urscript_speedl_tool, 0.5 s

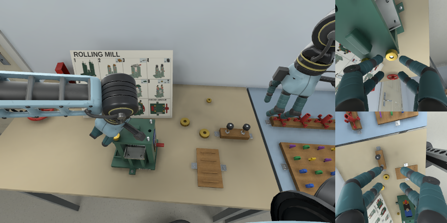R 307 358 302, -1 100 1, -24 0 -97, 36, tips 19 -26 131, 19 26 131, -19 26 131, -19 -26 131. L -173 428 267, -37 90 22, -50 1 -87, 30, tips 18 23 131, 19 -23 131, -19 -22 131, -19 22 130. Base. Camera 1487, 0 78 62, 100 0 0

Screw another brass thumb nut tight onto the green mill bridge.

speedl(in_tool([0.000, 0.000, 0.000, 0.00, 0.00, 0.00]), a=5) # right
rq_move(174) # right
set_thumb([0.000, 0.000, 0.000]) # right
set_index([0.000, 0.000, 0.000]) # right
set_middle([0.000, 0.000, 0.000]) # right
set_ring([0.000, 0.000, 0.000]) # right
speedl(in_tool([0.012, 0.026, -0.005, -0.94, 0.01, -1.95]), a=5) # left
rq_move(186) # left
set_thumb([0.000, 0.000, 0.000]) # left
set_index([0.000, 0.000, 0.000]) # left
set_middle([0.000, 0.000, 0.000]) # left
set_ring([0.000, 0.000, 0.000]) # left
set_base([0.000, 0.000, 0.000])
